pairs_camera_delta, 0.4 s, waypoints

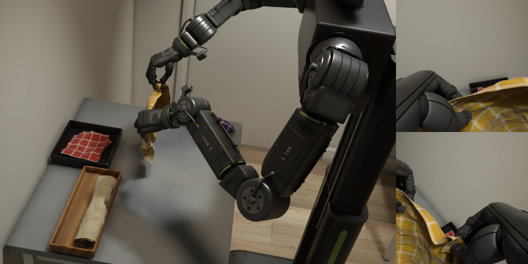R -117 -138 1439, -21 85 49, -95 -5 -31, 0, tips 15 38 102, 18 49 106, 3 47 105, -11 42 103, -23 44 92. L -143 -19 1380, -20 31 93, 98 6 19, 0, tips 14 -39 102, 17 -49 106, 4 -45 104, -10 -41 102, -23 -43 92. Base. Camera 1111, 11 -77 -63

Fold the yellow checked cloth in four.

R: position x=-7 y=+19 z=+14 rotation rx=-0.7 ry=+2.0 rz=-2.4 thumb thumb_x=+0 thumb_y=+13 thumb_z=-6 index index_x=-1 index_y=-12 index_z=-4 middle middle_x=+1 middle_y=-5 middle_z=-3 ring ring_x=+0 ring_y=+0 ring_z=+0 little little_x=+0 little_y=+0 little_z=+0 | L: position x=-4 y=-1 z=-20 rotation rx=-10.3 ry=+3.8 rz=+2.6 thumb thumb_x=+0 thumb_y=-14 thumb_z=-7 index index_x=-1 index_y=+13 index_z=-5 middle middle_x=+0 middle_y=+3 middle_z=-2 ring ring_x=+0 ring_y=-1 ring_z=+0 little little_x=+0 little_y=+0 little_z=+0 | base forward=-1 left=+0 turn_left=+0.0
